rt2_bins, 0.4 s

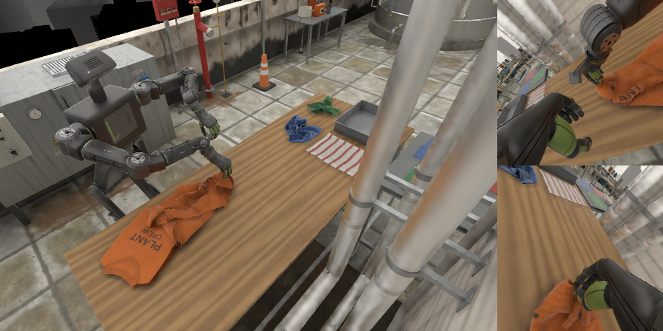R 563 132 110, -5 -3 -100, 95 30 -5, 0, tips 18 48 121, 23 60 126, 4 53 124, -13 51 122, -28 52 109. L 412 254 222, -1 -1 -100, -98 20 0, 40, tips 15 -19 125, 21 -75 125, 4 -75 125, -12 -75 122, -27 -77 109. Base. Camera 1143 -717 1113, -33 65 -68, 90 42 -4

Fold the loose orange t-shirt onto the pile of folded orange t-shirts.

0 127 127 108 128 128 128 255 128 128 128 128 128 128 128 128 128 128 128 128 128 128 128 128 128 128 128 128 128 148 128 128 128 128 128 128 128 128 128 128 128 128 128 128 128 128 128 128
